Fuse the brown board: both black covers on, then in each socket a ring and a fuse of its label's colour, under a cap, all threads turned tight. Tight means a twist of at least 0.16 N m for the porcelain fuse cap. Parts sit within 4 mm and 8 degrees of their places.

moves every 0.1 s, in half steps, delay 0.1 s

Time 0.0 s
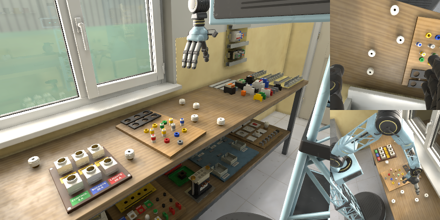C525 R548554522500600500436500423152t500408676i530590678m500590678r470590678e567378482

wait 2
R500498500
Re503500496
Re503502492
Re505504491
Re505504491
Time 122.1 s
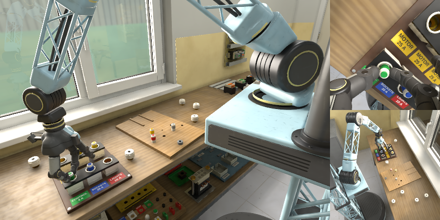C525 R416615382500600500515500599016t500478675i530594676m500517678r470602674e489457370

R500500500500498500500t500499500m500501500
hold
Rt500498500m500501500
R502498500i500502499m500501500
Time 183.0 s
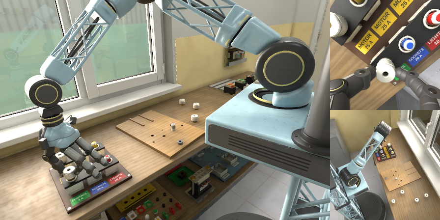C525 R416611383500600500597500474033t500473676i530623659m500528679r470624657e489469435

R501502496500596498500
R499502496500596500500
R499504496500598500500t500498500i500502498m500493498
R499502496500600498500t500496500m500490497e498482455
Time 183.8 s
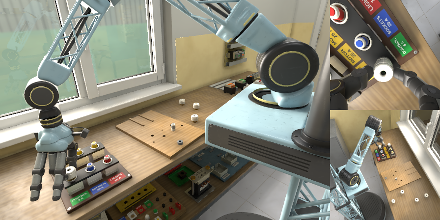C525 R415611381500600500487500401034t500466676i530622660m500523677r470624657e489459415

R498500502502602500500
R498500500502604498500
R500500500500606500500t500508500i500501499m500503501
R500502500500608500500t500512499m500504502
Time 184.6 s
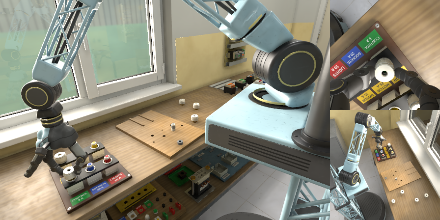C525 R416611382501600500403501524034t500471677i530620661m500528680r470624657e489454389

R490502501502606502500t500518492m500494497
R492502501502606502500m500492496
R492502503502608502500t500515492m500489496
R491500505502608500500t500514492m500485496
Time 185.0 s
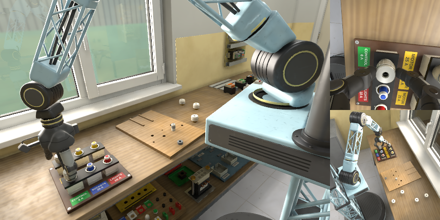C525 R416612382501600499441501580033t500473676i530620661m500529678r470624657e490454380

R493498505502606500500t500513493m500485496
R495498505502606502500t500512494
R497498504502606502500
R497498504502604500500
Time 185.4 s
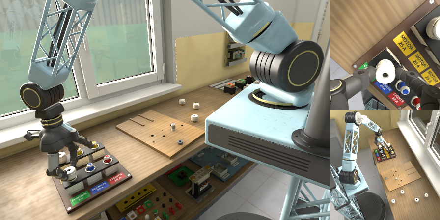C525 R416612382500600500517500599032t500472674i530620661m500527678r470624657e490456368

R499498504500602500500
R499498504500602500500
R500500502502602500500
R502500502502600500500
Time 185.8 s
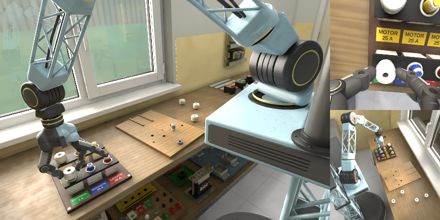C525 R415612382500600500586500551032t500473673i530620661m500529679r470624657e491460354

R502498500500598500500
R502498500500584500500t500496505i500502498m500492499
R502498498500566500500t500499505m500489498
R500500498500540500500t500501505m500487498
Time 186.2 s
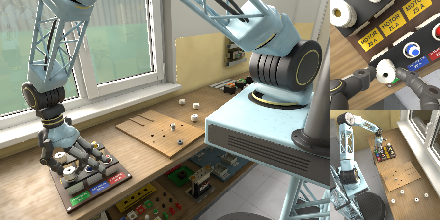C525 R416612382500600500600500497034t500472675i530619662m500529679r470624657e491463347

Rt500500504m500485496
Ri500503497m500484495
Rt500501499
Rt500501497i500499501m500497499
R498500498t500501498i500501499m500499500
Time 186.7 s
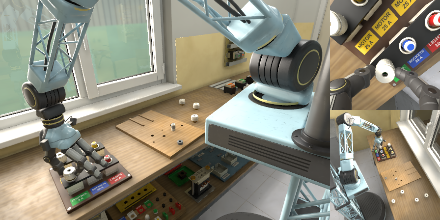C525 R416612382500600500599500484034t500470680i530617663m500527679r470624657e492464344

R500500498500496500500t500500501m500500501
Rt500499502m500499500
R500498498m500500499
R500496500500480500500t500499500m500501499
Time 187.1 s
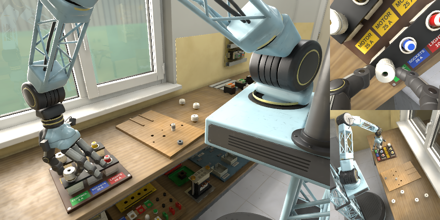C525 R416612382500600500599500486036t500469679i530615665m500529680r470624657e492464344

R500494500500454500500t500498500m500502500
R500490502500430500500t500495499i500505496m500505500
R500490502500412500500t500493498i500507495m500508500
R500492502500402500500t500494497i500505496m500508499
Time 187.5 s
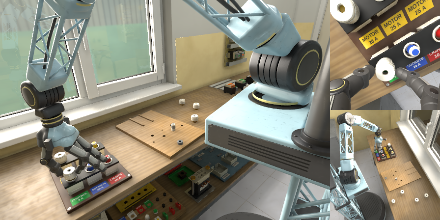C525 R416611382500600500599500516041t500467679i530615666m500531679r470624657e492461349

R500496502500400500500t500497497i500506495m500504499
R500498502500400500500i500506495m500500499
R498498500498398500500t500501499m500497500
R498500500498396500500m500497500
